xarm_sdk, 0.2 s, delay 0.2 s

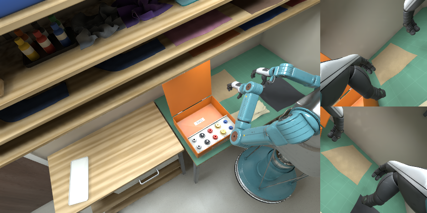R 456 -100 152, 8 0 -100, 100 -1 8, 63, tips 15 8 124, 21 86 125, 4 86 125. L 459 90 152, 9 0 -100, -100 2 -9, 62, tips 15 -8 125, 21 -86 126, 4 -85 126. Base. Camera -19 738 1178, 54 -14 -83, -47 -87 -16
right.set_servo_cartesian([455.8, -100.3, 152.2, 175.3, 0.2, 89.2])
right.set_gripper_position(556)
right.move_thumb(15.2, 7.7, 124.3)
right.move_index(21.1, 85.6, 124.9)
right.move_middle(3.9, 85.5, 125.4)
left.set_servo_cartesian([459.0, 90.2, 152.3, -175.0, 0.2, -91.0])
left.set_gripper_position(550)
left.move_thumb(14.9, -8.2, 124.6)
left.move_index(20.8, -85.5, 125.8)
left.move_middle(4.1, -85.3, 125.5)
base.move(0.0, 0.0, 0.0)

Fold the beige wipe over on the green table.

right.set_servo_cartesian([454.7, -100.2, 152.8, 175.2, 0.2, 89.2])
right.move_thumb(15.3, 8.0, 124.3)
right.move_index(21.1, 85.7, 124.9)
right.move_middle(4.0, 85.7, 125.4)
left.set_servo_cartesian([457.9, 90.1, 152.9, -174.9, 0.2, -91.0])
left.set_gripper_position(553)
left.move_thumb(15.0, -8.2, 124.5)
left.move_index(20.8, -85.7, 125.8)
left.move_middle(4.1, -85.5, 125.5)
base.move(24.1, -7.9, 0.0)
